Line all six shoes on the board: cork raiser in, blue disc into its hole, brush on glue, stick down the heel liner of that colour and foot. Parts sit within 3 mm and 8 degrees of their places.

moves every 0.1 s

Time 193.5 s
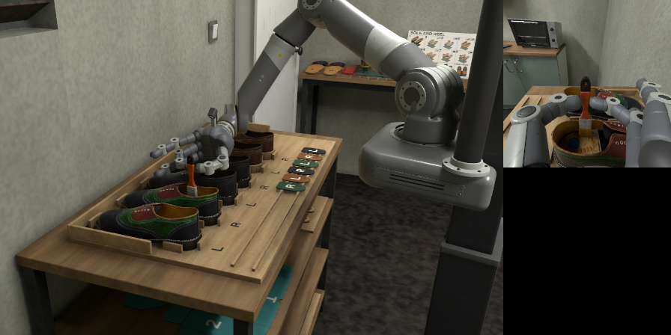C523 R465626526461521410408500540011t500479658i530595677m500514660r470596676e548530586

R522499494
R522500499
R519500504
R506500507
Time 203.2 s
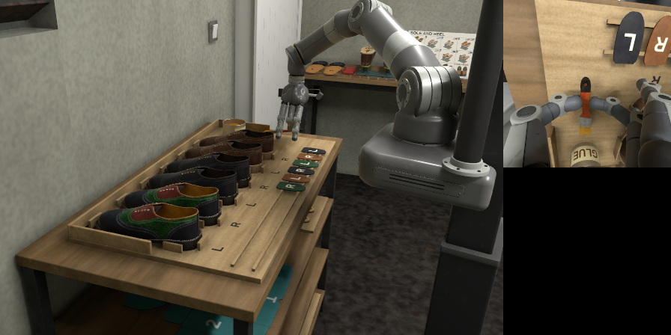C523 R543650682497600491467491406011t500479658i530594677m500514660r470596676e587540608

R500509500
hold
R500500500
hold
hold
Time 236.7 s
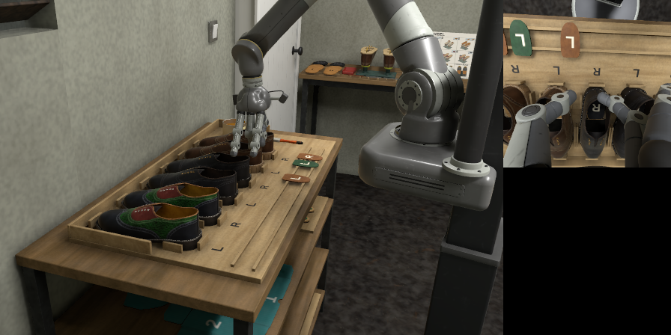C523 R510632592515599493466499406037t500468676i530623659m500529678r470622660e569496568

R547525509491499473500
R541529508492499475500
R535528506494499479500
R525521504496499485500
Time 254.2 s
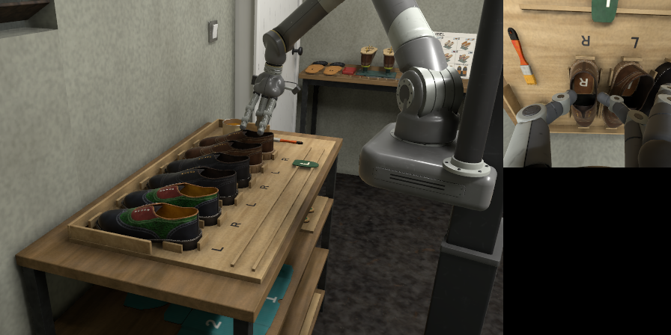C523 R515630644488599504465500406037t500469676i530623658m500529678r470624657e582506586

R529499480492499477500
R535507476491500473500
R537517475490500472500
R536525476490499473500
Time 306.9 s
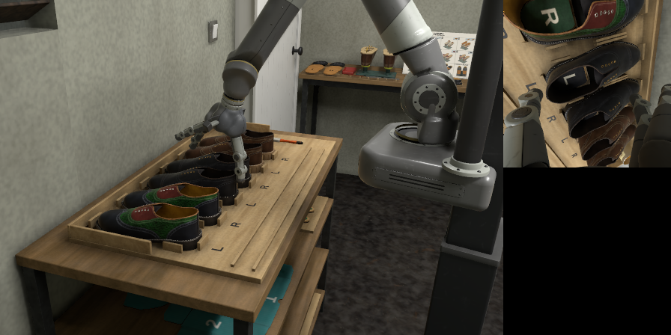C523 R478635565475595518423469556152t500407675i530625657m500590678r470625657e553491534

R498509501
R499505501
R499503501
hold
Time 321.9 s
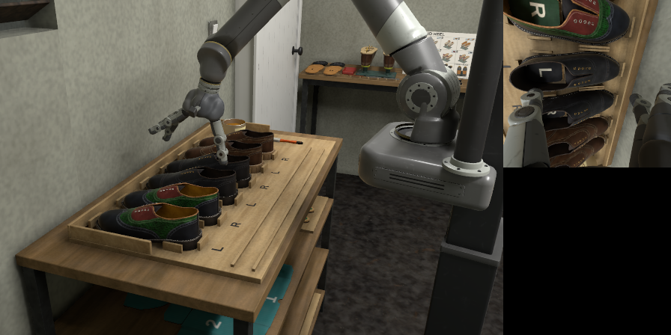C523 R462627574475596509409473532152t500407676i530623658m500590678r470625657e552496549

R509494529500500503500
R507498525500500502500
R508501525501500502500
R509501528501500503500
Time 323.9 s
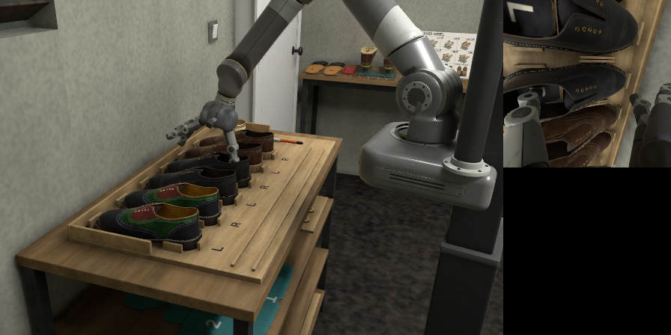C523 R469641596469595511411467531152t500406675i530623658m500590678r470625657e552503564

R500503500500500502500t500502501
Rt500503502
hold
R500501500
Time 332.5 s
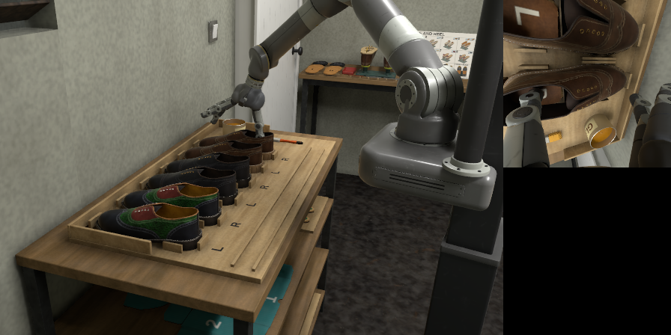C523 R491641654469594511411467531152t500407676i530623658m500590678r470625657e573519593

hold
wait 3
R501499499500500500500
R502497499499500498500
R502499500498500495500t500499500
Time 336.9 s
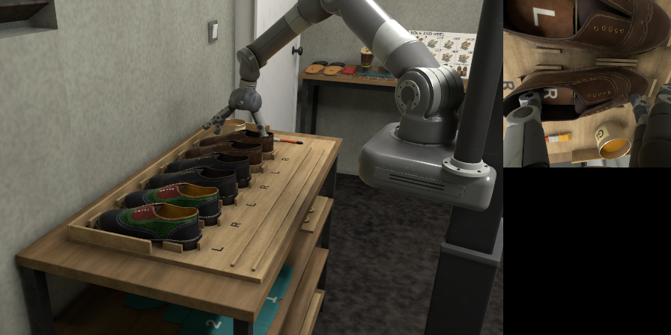C523 R494646653488599504406487533152t500407676i530623658m500590678r470625657e564525593

Rt500500501
R499500500
R499500500
Rt500501500
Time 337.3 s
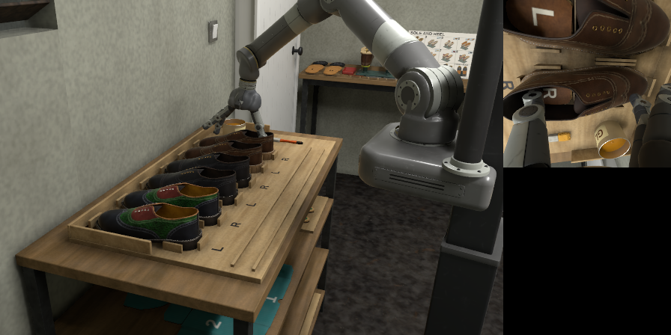C523 R494646653488599504406487533152t500407676i530623658m500590678r470625657e563525593

hold
hold
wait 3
R499501501t500502500
hold
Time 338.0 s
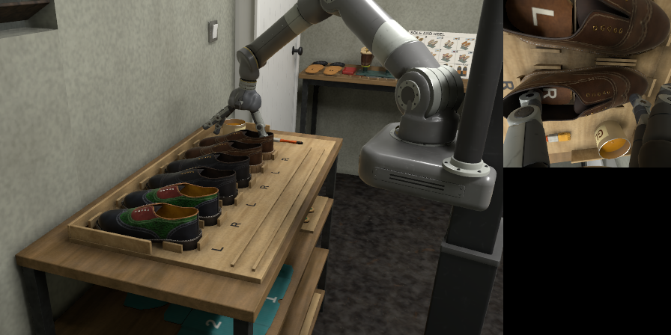C523 R494646653488599504406487533152t500406675i530623658m500590678r470625657e563525593

hold
R498500500
Rt500502501
hold
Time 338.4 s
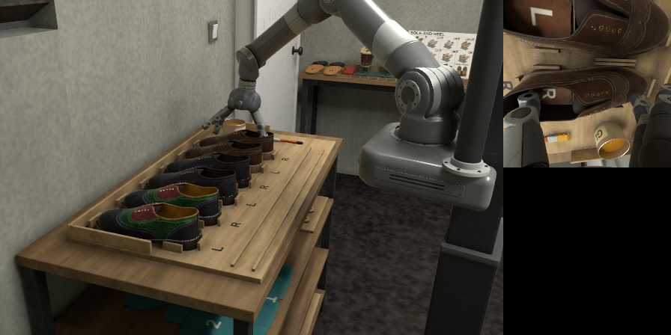C523 R493646653487599504406487533152t500407675i530623658m500590678r470625657e563525593

hold
Rt500502502
hold
Rt500503502
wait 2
R500502500t500502500
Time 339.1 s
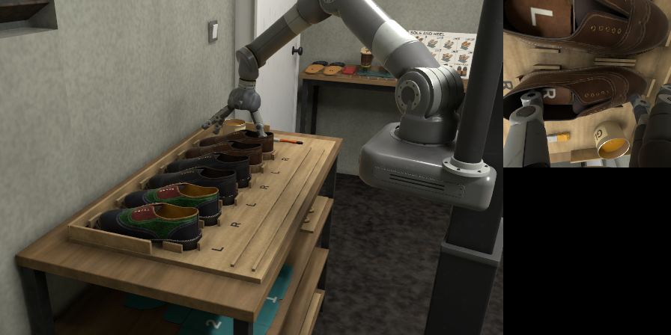C523 R493646653488599504406487533152t500408676i530623658m500590678r470625657e563525593

R500503500
R499503501
hold
Rt500502501
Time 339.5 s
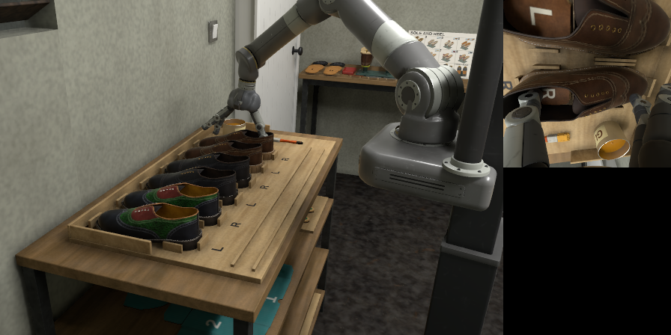C523 R493646653488599504406487533152t500407675i530623658m500590678r470625657e563526593

R499501500
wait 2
Rt500503502
hold
Rt500504502
hold
R499502501
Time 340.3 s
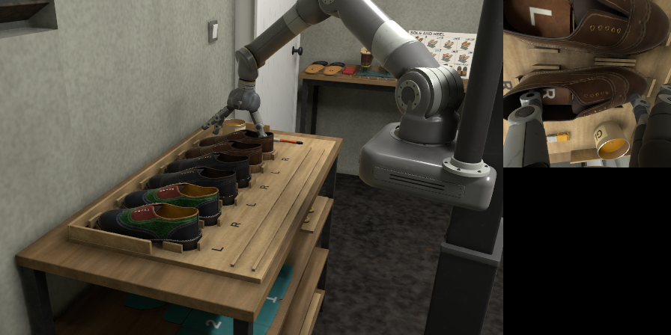C523 R493646653488599504406487533152t500407676i530623658m500590678r470625657e563526593

hold
hold
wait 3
R498502500t500504502
Rt500505502
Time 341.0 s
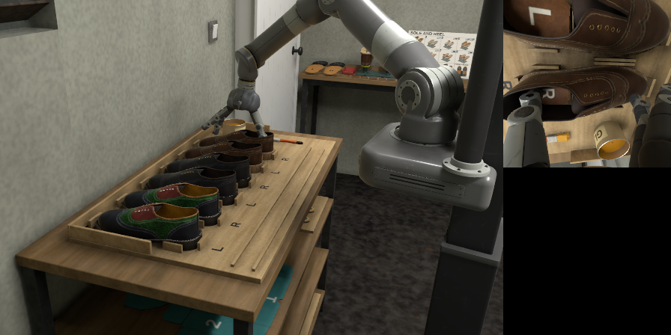C523 R493646653488599504406487533152t500406676i530623658m500590678r470625657e562526593

hold
hold
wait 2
R500494500
R501486500t500506502
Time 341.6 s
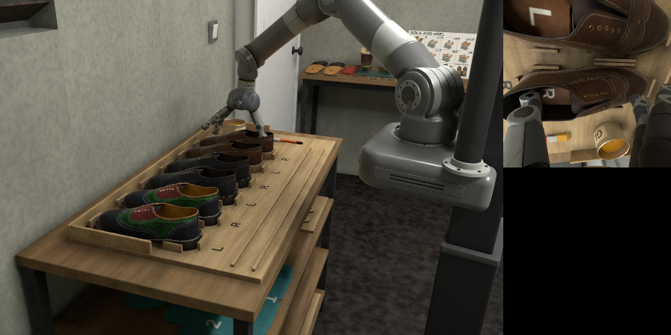C523 R493645653488599504406487533152t500408676i530623658m500590678r470625657e563525592

R501479501t500502501
R501475501t500498499
R500473501500500501500t500496498
R502473499500500501500
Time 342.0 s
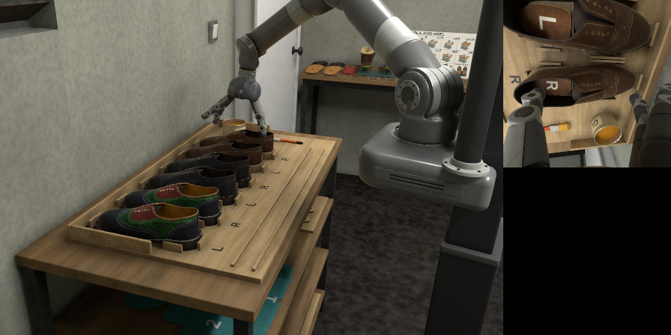C523 R493635653487599505406486532152t500409677i530623658m500590678r470625657e565520590

R505476498501500502500t500498499
R507481496501500503500
R513486494501500506500
R519490491502500509500
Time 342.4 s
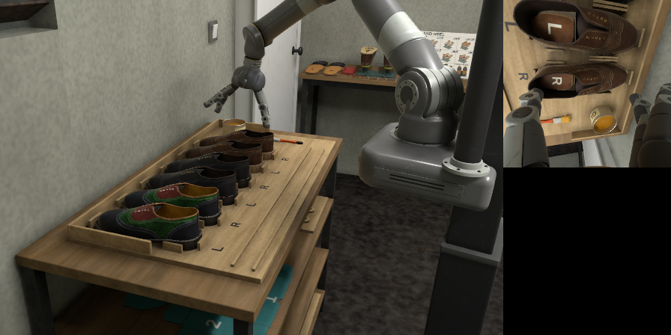C523 R496626652481598507407480532152t500408676i530623658m500590678r470625657e572511587

R521494490503500509500
R519498490503500508500
R516502492502500508500
R515505494502500507500
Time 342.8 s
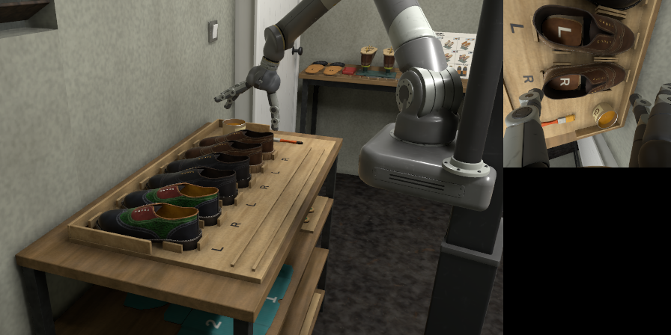C523 R504625648468594511411467531152t500407676i530623658m500590678r470625657e584503584

R510513496501500504500
R503523497500500502500
R499526500
R500520502
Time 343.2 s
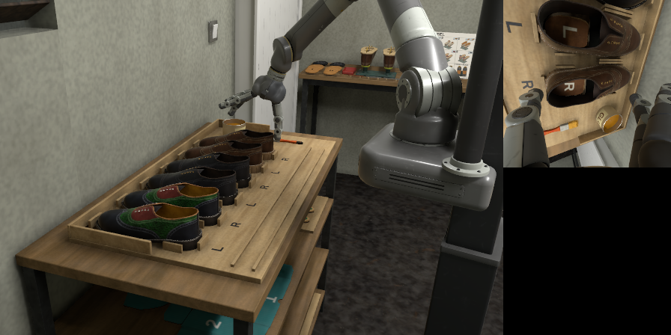C523 R506633647464593512413463531152t500407676i530623658m500590678r470625657e587506587

R499511501
R498506500
R497502501
R498500501
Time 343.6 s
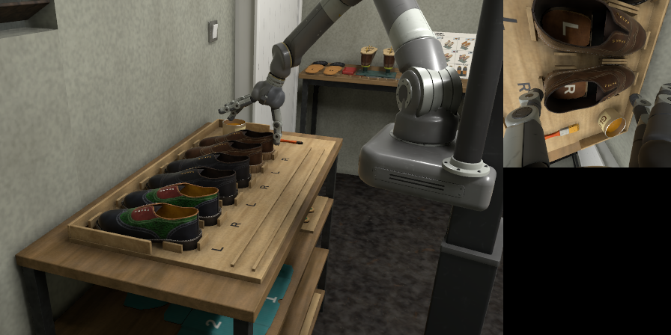C523 R506637647465593512413462531152t500407676i530623658m500590678r470625657e586508589

R498500501
R498500501
hold
R499500501
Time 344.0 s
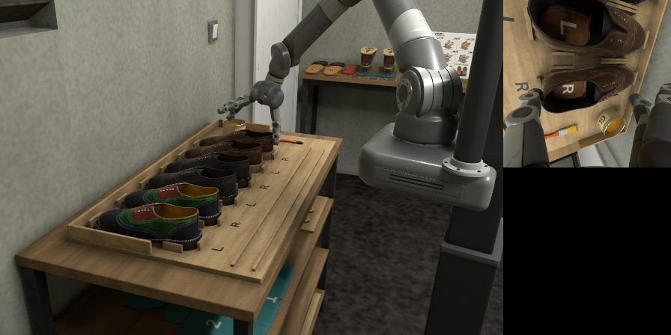C523 R505637648465593512413463531152t500407676i530623658m500590678r470625657e585508589

hold
R499500501
hold
R499500500t500501501
hold
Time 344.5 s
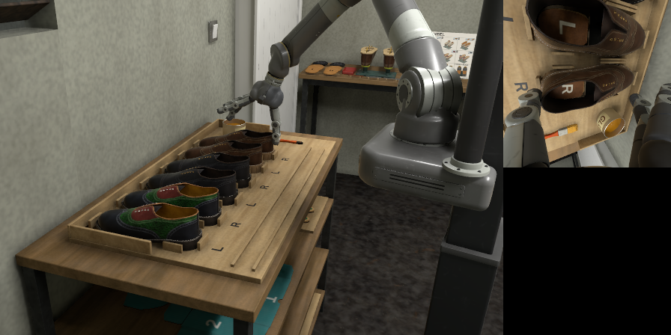C523 R505637648465593512413463531152t500406675i530623658m500590678r470625657e585509589

hold
hold
R501500499t500503501
R502500499
Rt500503501
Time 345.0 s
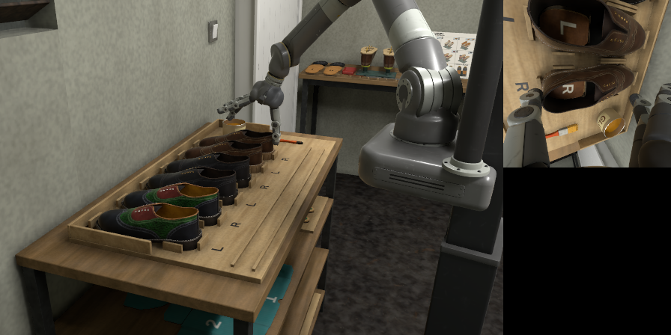C523 R505637648465593512412463531152t500407676i530623658m500590678r470625657e585508589

R500500500
R498500501t500501501
hold
R498500501t500501501
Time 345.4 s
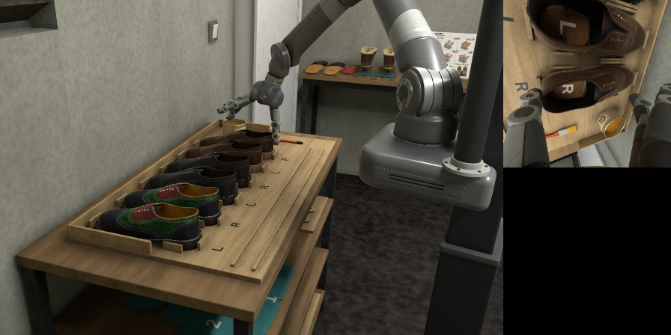C523 R505637648465593512413463531152t500407676i530623658m500590678r470625657e585508589

R498500501
R498500501
R498500501t500504501
hold
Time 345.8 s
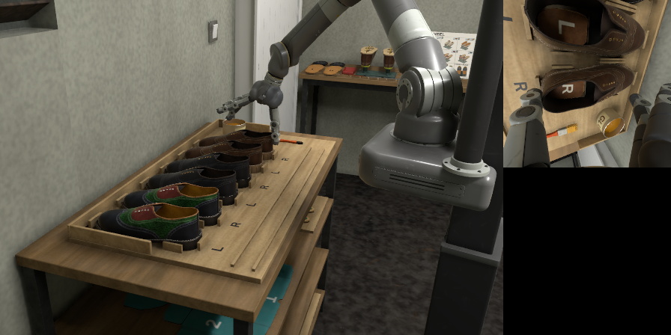C523 R504636648465593512413463531152t500406676i530623658m500590678r470625657e585509589

R499500501
hold
Rt500502501
hold
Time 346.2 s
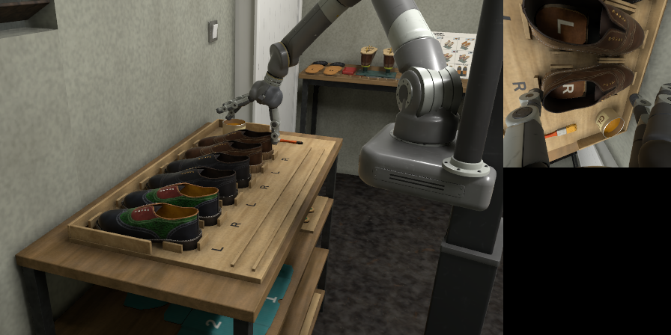C523 R504637648464593512413462531152t500408676i530623658m500590678r470625657e585509589

hold
hold
R503492498
R505483496
R503474498500500499500t500499500
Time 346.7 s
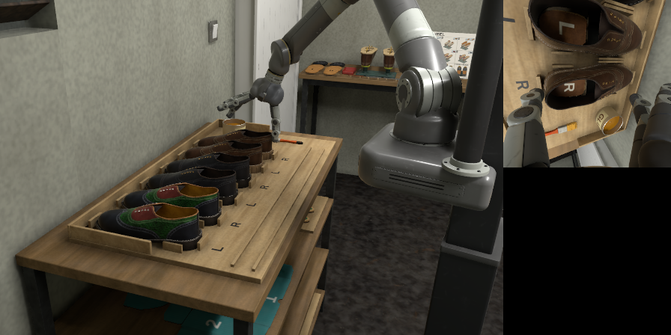C523 R505633648464593512413462531152t500409677i530623658m500590678r470625657e586506587

R498473500499500497500t500503499m500496500
R492482504498500495500m500495500
R488493506497500493500t500504499m500495500
R484502508498500493500t500504500m500496500
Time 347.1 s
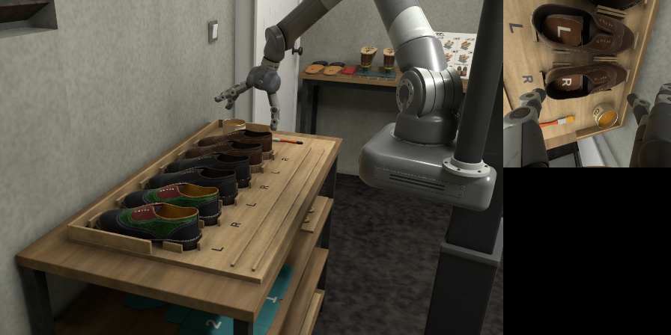C523 R503625649471595510410469532150t500412676i530623658m500585678r470625657e582505584

R481507509499500494500t500504500m500495500
R483511509499500496500t500502500m500499500
R486515507t500503501i500500499m500495501r500498502
R492521504t500501500i500501499m500499500r500500501
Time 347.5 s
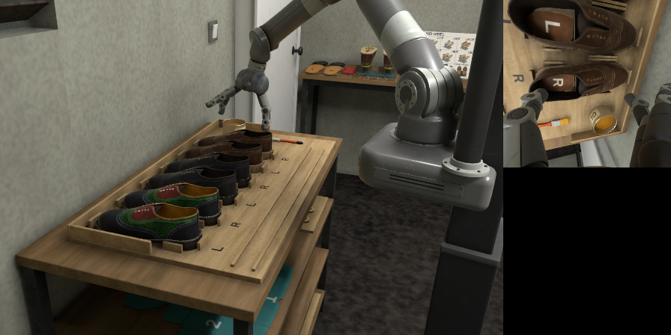C523 R496630653477597508409476532142t500416676i530623659m500582678r470625657e573512588

R497525502500500500500t500501501m500496501r500499501
R501522500t500506501i500500499m500490502r500496504
R503517499t500501500i500503497m500499500r500499500
R504512499t500504501i500501499m500494501r500500499
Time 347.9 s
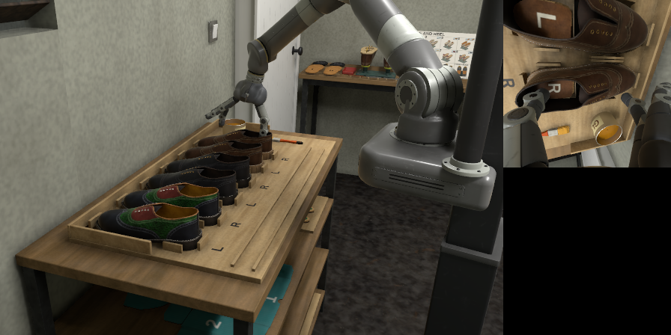C523 R495639653477597508408476532131t500419677i530619662m500574680r470621660e571517591

R504510498t500498499i500505496m500506498r500504497
hold
R502501499i500505496
R502499499
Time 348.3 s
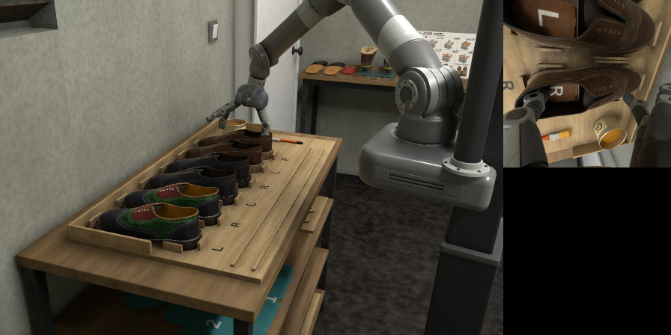C523 R496642652477597508409476532138t500418677i530624658m500579678r470625657e571518591

R502500499
Rm500501500
R501500500i500502498
R501500500
R501500499
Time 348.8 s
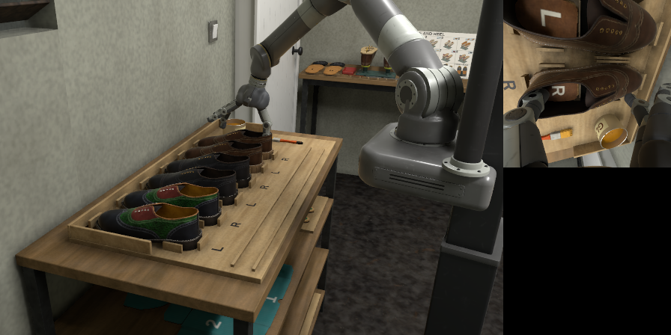C523 R497642652477597508409476532139t500418676i530622659m500581678r470625657e571517591

Ri500503497
Rt500499499
hold
hold
Rt500498499
R501500500t500497499
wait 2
R499500500t500497499
R498500500t500496499
hold
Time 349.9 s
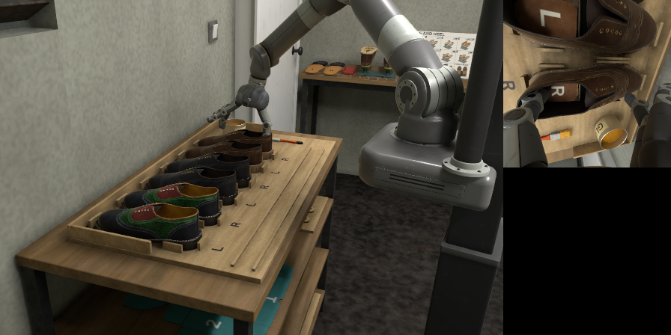C523 R497642652477597508408476532141t500417676i530622659m500581678r470625657e571518591

R500499500
R502499500t500499500
hold
R502500499
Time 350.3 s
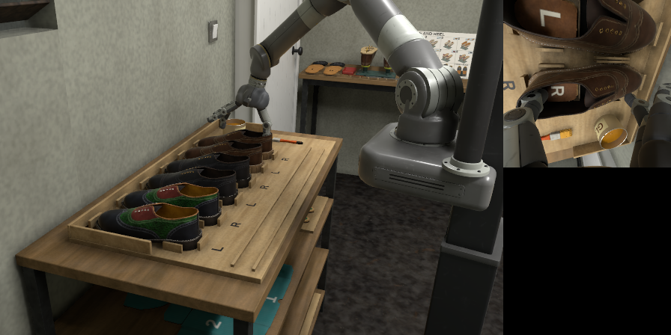C523 R497642652477597508409476532141t500416676i530622659m500581678r470625657e571517591

R502500499t500499500
hold
Rt500499500
R501500500t500500499
hold
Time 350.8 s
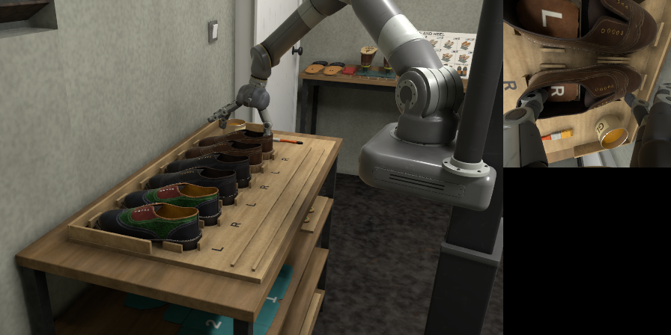C523 R498642652477597508409476532141t500417676i530622659m500581678r470625657e571517591

Rt500501500
hold
hold
R494492502e500500500
R489483503t500496500m500504500e498498498
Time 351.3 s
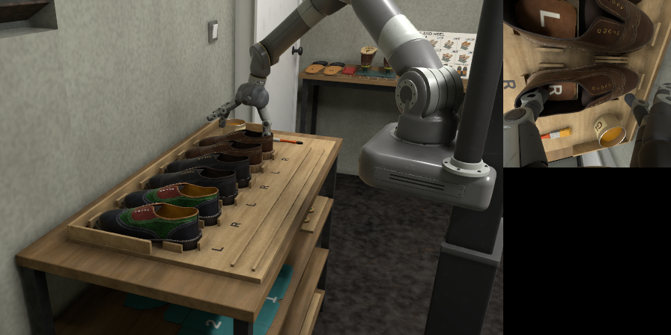C523 R496640653477597508409476532140t500417676i530622659m500581678r470625657e572517591

R490475503t500491500m500510500e500493495
R495471502t500491500
R500474500500500501500
R504480499501500502500
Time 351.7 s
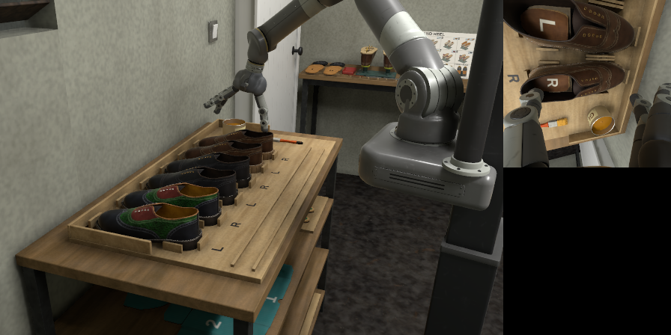C523 R494629653476597508409475532152t500407676i530622659m500591678r470625657e573513589

R513486497501500503500
R520489496502500505500
R522494495502500506500
R520499495501500505500
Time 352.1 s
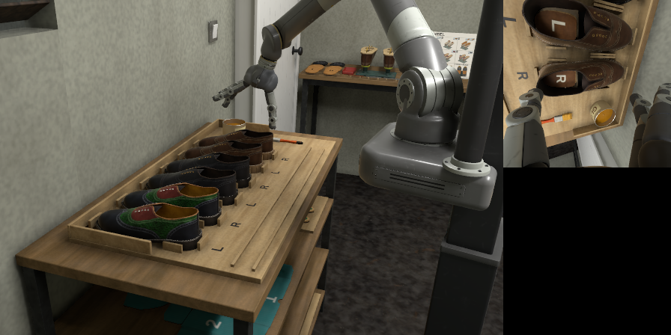C523 R502625651469594511411467531152t500407676i530622659m500591678r470625657e582506586

R516503495501500505500
R514506497501500504500
R509515498
R503523499
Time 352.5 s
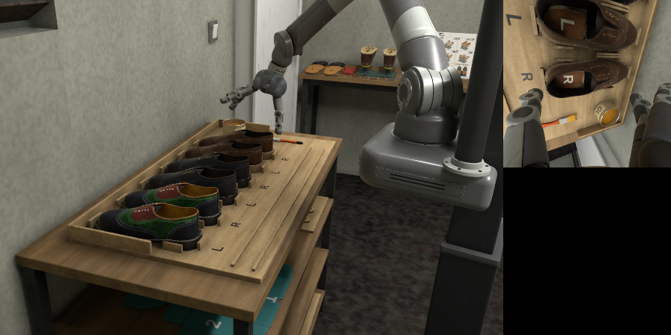C523 R507629650465593512412463531152t500407676i530622659m500591678r470625657e588505586

R499524500
R498518500
R499511500
R498505500
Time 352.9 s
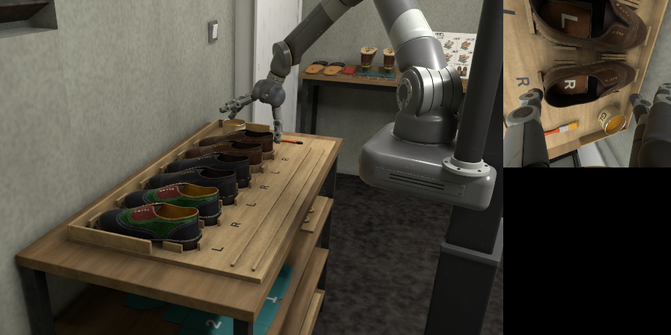C523 R507636650465593512412463531152t500407676i530622659m500591678r470625657e586509590

R497502500
hold
R498500500
R498499501
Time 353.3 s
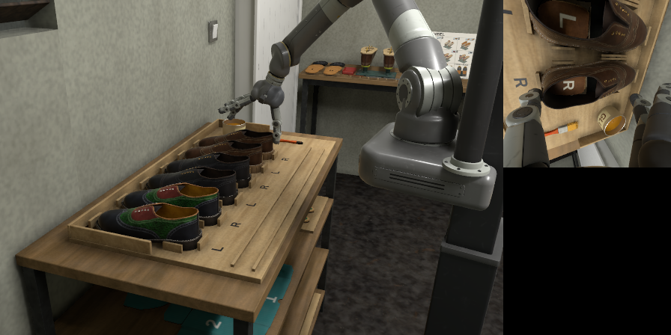C523 R506637650465593512412463531152t500407676i530622659m500591678r470625657e585509590

R498500500
R498500500
R498500500
R498500500
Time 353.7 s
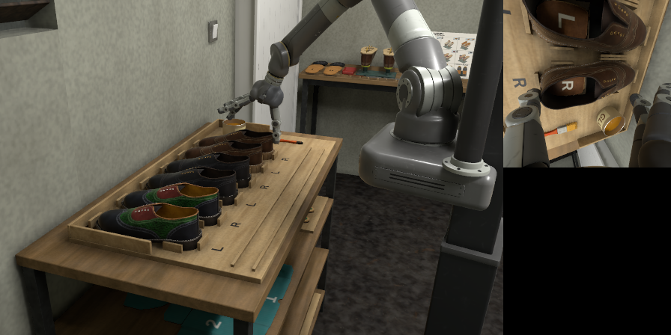C523 R505637650465593512412463531152t500406675i530622659m500591678r470625657e585510590

R498499500t500502501
hold
Rt500503502
hold
